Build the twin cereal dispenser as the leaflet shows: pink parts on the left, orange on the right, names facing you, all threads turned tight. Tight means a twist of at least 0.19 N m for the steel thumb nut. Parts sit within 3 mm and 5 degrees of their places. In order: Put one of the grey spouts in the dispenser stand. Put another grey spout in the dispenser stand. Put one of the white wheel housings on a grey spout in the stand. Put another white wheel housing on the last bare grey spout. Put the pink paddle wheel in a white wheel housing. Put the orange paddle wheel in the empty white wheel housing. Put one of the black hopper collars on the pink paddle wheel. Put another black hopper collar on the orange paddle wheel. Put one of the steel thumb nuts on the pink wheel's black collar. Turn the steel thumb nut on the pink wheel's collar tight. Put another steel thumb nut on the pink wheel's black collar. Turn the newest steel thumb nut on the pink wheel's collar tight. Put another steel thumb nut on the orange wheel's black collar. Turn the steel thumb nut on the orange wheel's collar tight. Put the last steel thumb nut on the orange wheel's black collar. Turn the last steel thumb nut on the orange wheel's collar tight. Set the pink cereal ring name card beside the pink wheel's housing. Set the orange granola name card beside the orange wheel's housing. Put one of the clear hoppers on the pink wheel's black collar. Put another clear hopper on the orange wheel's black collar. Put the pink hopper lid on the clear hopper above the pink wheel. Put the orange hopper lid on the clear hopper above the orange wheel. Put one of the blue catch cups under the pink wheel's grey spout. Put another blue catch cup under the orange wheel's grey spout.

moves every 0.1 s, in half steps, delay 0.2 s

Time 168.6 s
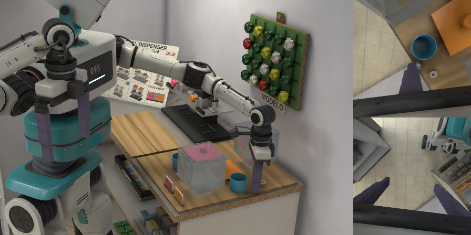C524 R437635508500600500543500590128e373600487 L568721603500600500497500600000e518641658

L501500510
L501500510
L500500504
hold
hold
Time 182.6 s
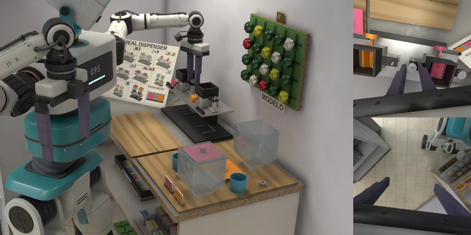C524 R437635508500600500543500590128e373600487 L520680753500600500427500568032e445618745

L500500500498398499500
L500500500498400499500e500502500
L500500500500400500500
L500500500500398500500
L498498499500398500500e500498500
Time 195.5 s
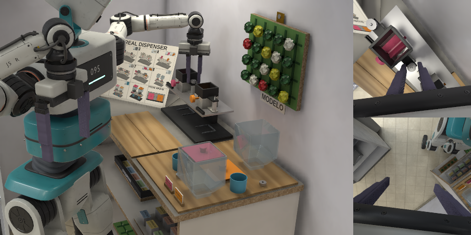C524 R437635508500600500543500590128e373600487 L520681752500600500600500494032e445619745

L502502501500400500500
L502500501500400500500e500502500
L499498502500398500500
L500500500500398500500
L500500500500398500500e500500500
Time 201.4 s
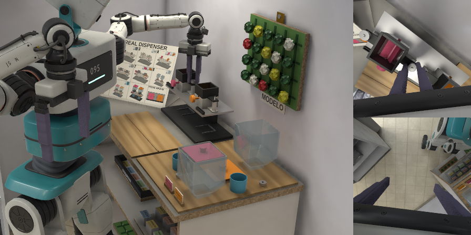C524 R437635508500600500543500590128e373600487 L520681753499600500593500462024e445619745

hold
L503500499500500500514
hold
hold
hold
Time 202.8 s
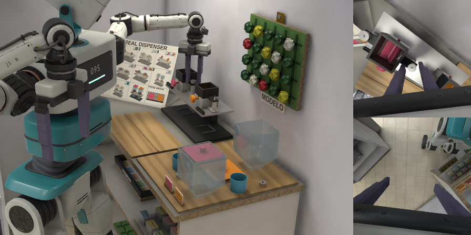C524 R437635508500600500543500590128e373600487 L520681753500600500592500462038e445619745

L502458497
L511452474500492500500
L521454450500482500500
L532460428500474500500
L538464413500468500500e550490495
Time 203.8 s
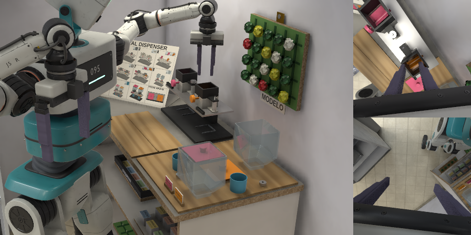C524 R437635508500600500543500590128e373600487 L531662724500600500600500495038e460617743

L520486398498464499497
L514492396499466502500
L510496394499466502500
L509498393498466499500
L507500392498466499500
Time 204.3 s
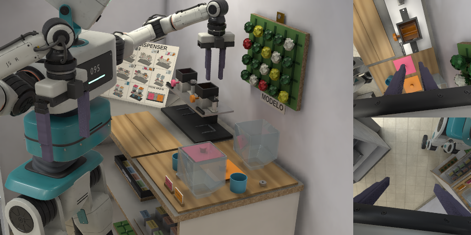C524 R437635508500600500543500590128e373600487 L537657695500600500596500528035e480620736

L510500394499464502500
L518500396499464502500e571504440
Re502498501 L530500399498464499500e565496434
Re502500501 L543500402498464499500e561484430
L553500408498464499500e554470425
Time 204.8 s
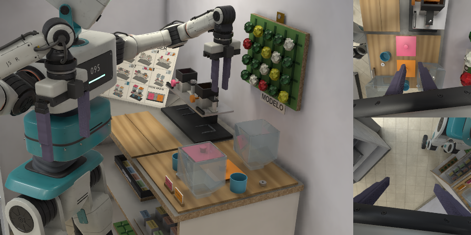C524 R438635508500600500543500590128e373599487 L541657666500600500581500559035e499622722

L563500414498464499500e543458428
L572500420498466499500e541458420
L574500423498466499500e538470413
L574510423499464497500e534484409
L572524427499466497500e528496407
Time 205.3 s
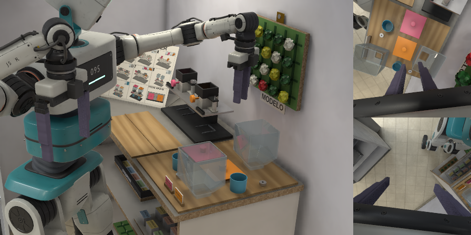C524 R437635508500600500543500590128e373600487 L557657641499600500557500582035e514614700

L560548436499468497500
L548572447499472497500
L533592464499478497500
L520604479499482497500
L510608487498486499500
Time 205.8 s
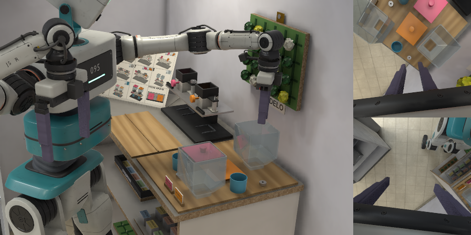C524 R437635508500600500543500590128e373599487 L573669623499600501529500596035e521614676

L507608488498488499500
L507606488499488497500
L506598487498488499500
L503578490498490499500
L502556492498492499500
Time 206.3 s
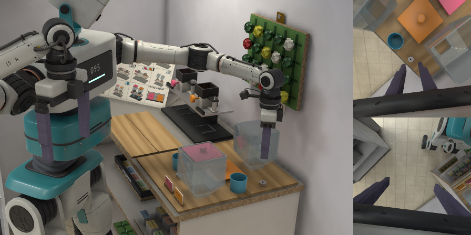C524 R437635508500600500543500590128e373599487 L576699619500600501516500599035e521628670

L502530497
hold
hold
hold
hold
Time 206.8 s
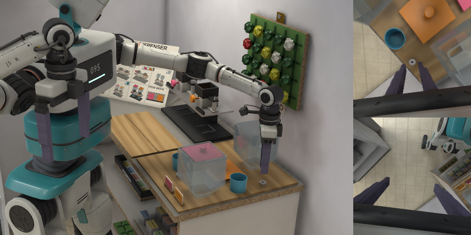C524 R437635508500600500543500590128e373599487 L576709617500600500511500599035e520635667

hold
L503498499
hold
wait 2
L500522500503500499500
L500542500
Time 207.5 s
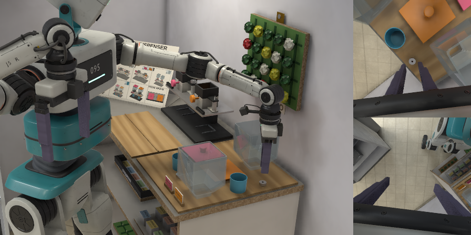C524 R437635508500600500543500590128e373599487 L576709617500600499511501599035e520634667

L498550499
L499550502
L500544500
L500536500
L500522500
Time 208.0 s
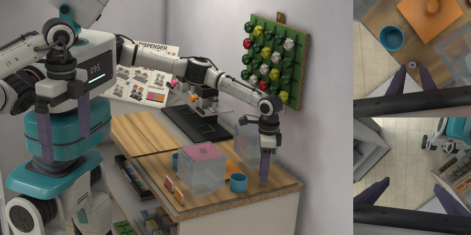C524 R437635508500600500543500590128e373599487 L576719617500600501511499599035e519639664

hold
hold
L500498500500500500465
hold
hold
hold
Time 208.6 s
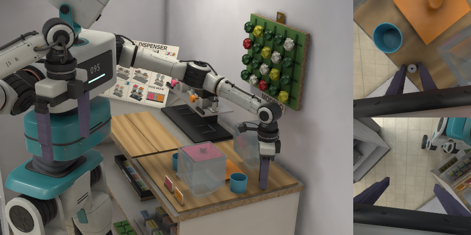C524 R437635508500600500543500590128e373599487 L576724617500600501511499599035e519642663

hold
hold
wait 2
L500476500500498500500e505482510
L500446500500496500500
L500420500500494500500
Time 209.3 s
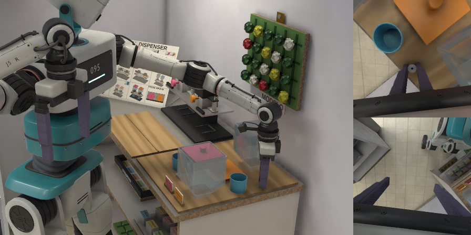C524 R437635508500600500543500590128e373599487 L576724617500600501512499599024e519642663

L500406500500492500500
L500398500499490502500
L499396502501488503500
L497396501502488501500e504450500
Re500500500 L498396499500488500500e503446499
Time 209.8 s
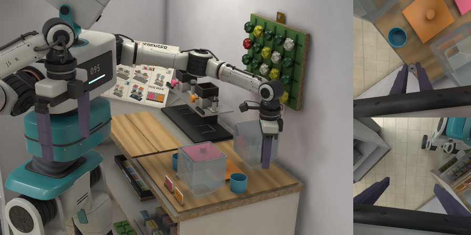C524 R437635508500600500543500590128e373600487 L576702617501600500505500600024e521631668

L497396505500488500500e502448501
L491400515502484501500e499456506
L479416534499476502500e497464536
L465436554499470502500
L456458569499466502500
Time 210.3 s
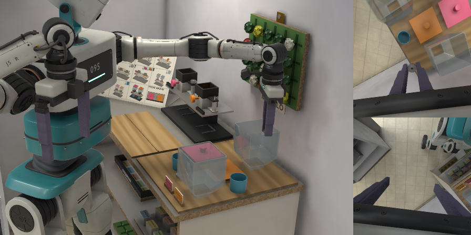C524 R437635508500600500543500590128e373599487 L575673619501600501492499600024e521618670

L451482578501464503500
L447496580501464503500
L446500582501464503500
L446500582499464502500
L446502582499464502500
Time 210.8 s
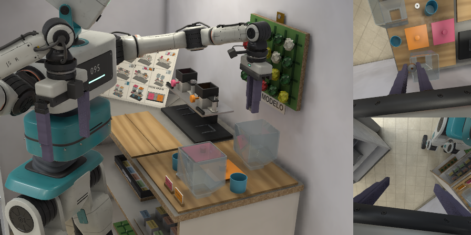C524 R437635508500600500543500590128e373600487 L563663638500600500460500592024e517616693

L448504583501464503500e450502579
L448502583501464503500
L446500582501464503500
L446502582501464503500
L449504581501464503500
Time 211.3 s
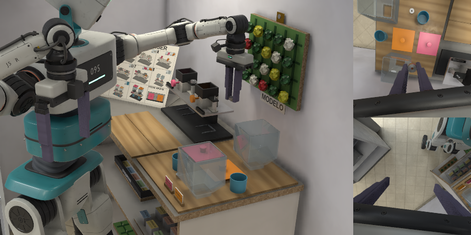C524 R437635508500600500543500590128e373600487 L549663661501600500431500572024e504618717

L452506576499466502500
L462512559500472500500
L475518538502480501500
L486512520
hold
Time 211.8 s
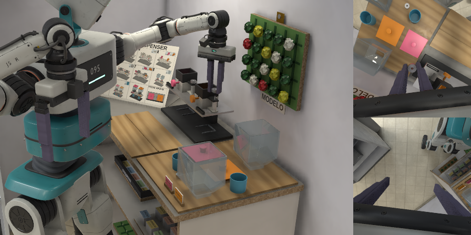C524 R437635508500600500543500590128e373600487 L536664682500600500412500547024e486620733

L500500500500500500500
hold
B500500501
B500500511
B500500528
R502500501 L501500503 B500500543
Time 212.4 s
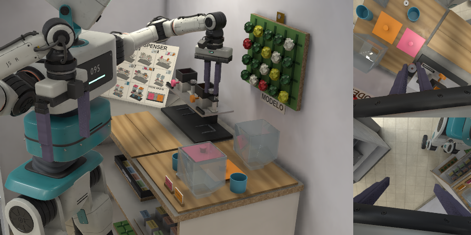C524 R438635508500600500543500590128e373600487 L534666684499600500410499543024e483621735

B500500549
L499500502 B500500545
B500500531
B500500512
R498500499 L502500497
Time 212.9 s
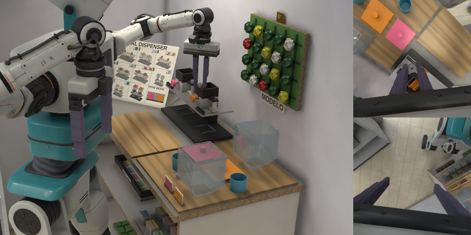C524 R454635514500600500529500596128e393599483 L523666703500600500404500529024e464621745

hold
hold
R500500500
hold
hold
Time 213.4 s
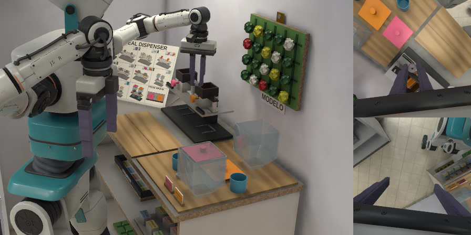C524 R456635515500600500527500596128e396600483 L521666705499600500404499527024e462621746

L502494524500492500500
L505488554500482500500
L508486580500472500500
L510490595500468500500
L512502601500466500500
L513516599503466499500
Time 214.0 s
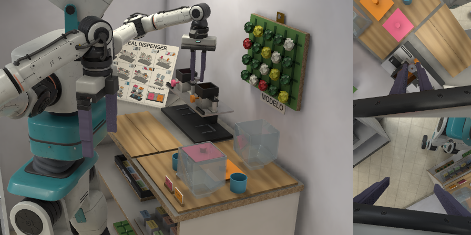C524 R456635515500600500527500596128e396600483 L522664716499600500401499514024e459621747

L510528581503472499500
L506538555503482499500
L502542527503490499500
L500538507
L500522500500500500500
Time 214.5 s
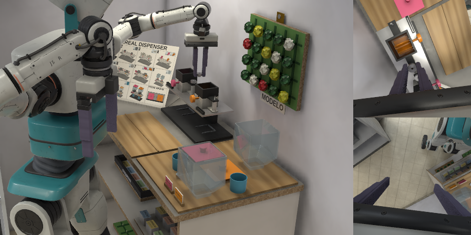C524 R456635515500600500527500596128e396600483 L525669739499600499401499487024e453621749

hold
hold
L501500498
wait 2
L500508500
L500516500501500498500
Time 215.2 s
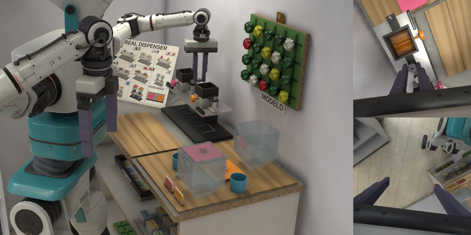C524 R456635515500600500527500596128e396600483 L525675740499600500401499485024e452621749

L500516500
L500516500
L500518500
L500518500
L500512500
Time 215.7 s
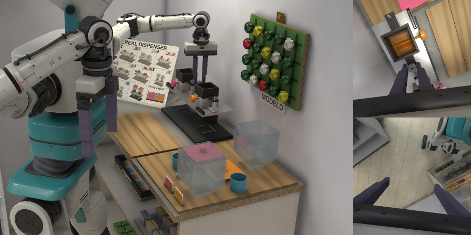C524 R456635515500600500527500596128e396600483 L525678740500600500401500485024e451621749

hold
hold
hold
L500502500498544499500
L500502500498590499500
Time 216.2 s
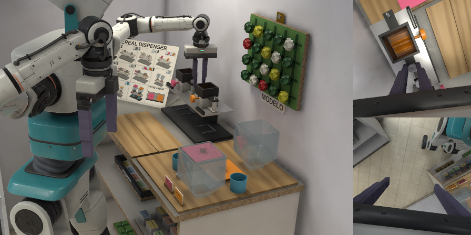C524 R456635515500600500527500596128e396600483 L525681740500600500401500485024e451621749

L500502500500604500500
L500502500500604500500
L500502500500604500500e499504502
L500502500500604500500
L500502500500604500500
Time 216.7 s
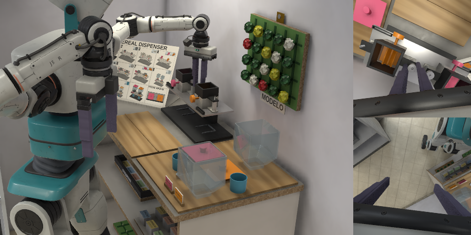C524 R456635515500600500527500596128e396600483 L525681740500600500423500564024e451620749

L500502500500602500500
L500502500500602500500
L500502500500604500500
L500502500500604500500
Re500498500 L500502500500604500500e500506500
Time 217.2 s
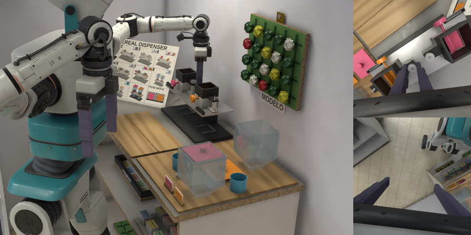C524 R456635515500600500527500596128e396600483 L525681740500600500511500599024e451621749

L502502501500604500500
L502502501500602500500
L502502501500602500500
L500502500500604500500
L501502498500604500500
